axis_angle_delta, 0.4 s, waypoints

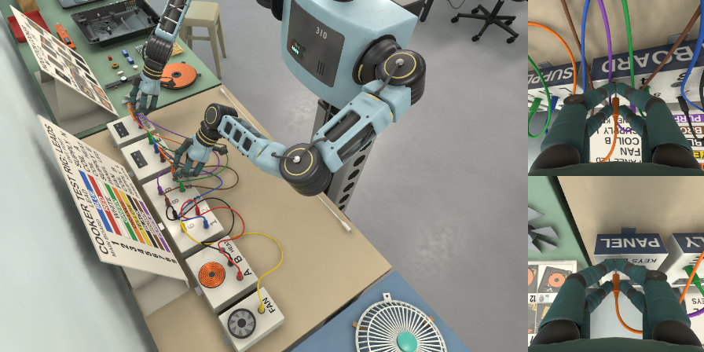R 490 -383 80, 50 2 -86, -2 100 1, 0, tips 18 -7 131, 19 6 131, -19 11 132, -19 -11 132. L 486 -76 79, 58 -14 -80, 23 97 0, 0, tips 19 6 131, 19 -7 131, -19 -11 132, -19 11 132. Base. Camera 664 572 912, -36 -48 -80, -83 55 4

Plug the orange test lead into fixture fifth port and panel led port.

right position: 0.0 0.0 -0.4; thumb: 0.0 0.4 -0.2; index: 0.0 -0.7 -0.3; middle: 0.0 -0.9 -0.3; ring: 0.0 0.9 -0.3
left position: 0.0 0.0 -0.5; gripper: 0.0; thumb: 0.0 -0.3 -0.1; index: 0.0 0.5 -0.2; middle: 0.0 0.9 -0.3; ring: 0.0 -1.0 -0.4
base: 0.0 0.0 0.0
